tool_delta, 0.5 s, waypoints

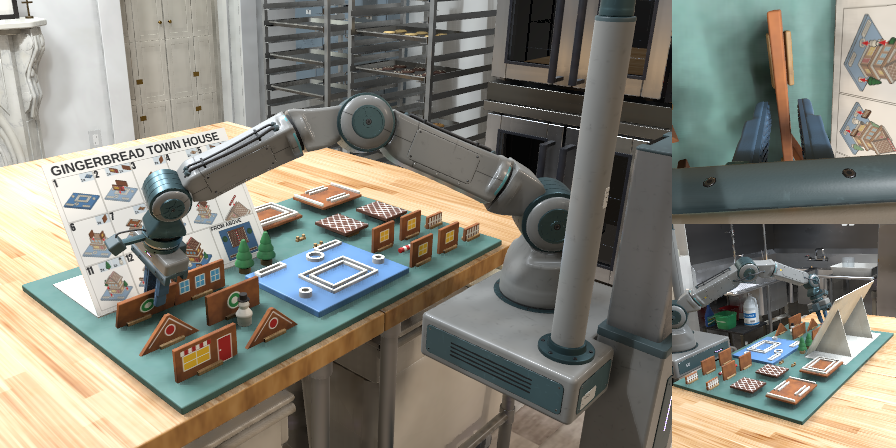R -333 583 1109, -24 94 23, -68 -33 66, 22. Base. Camera 1547, 0 37 93, 100 0 0

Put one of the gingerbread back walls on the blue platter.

R500500502500500500500 B500500500
